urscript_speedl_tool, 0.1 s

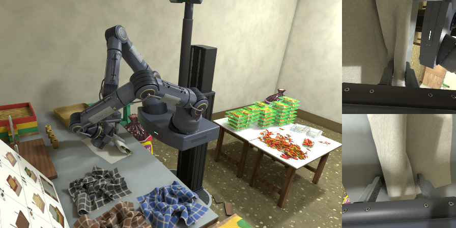R -276 591 1076, -7 100 -4, -82 -8 -56, 74. L -196 575 973, 65 62 44, 51 -79 35, 20. Base. Camera 1390, 3 39 92, 100 -7 0

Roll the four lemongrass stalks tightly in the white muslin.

speedl(in_tool([-0.002, 0.001, 0.007, 0.22, 0.00, 0.00]), a=5) # right
rq_move(83) # right
speedl(in_tool([0.000, 0.000, 0.000, 0.00, 0.00, 0.00]), a=5) # left
rq_move(219) # left
set_base([0.000, 0.000, 0.00])
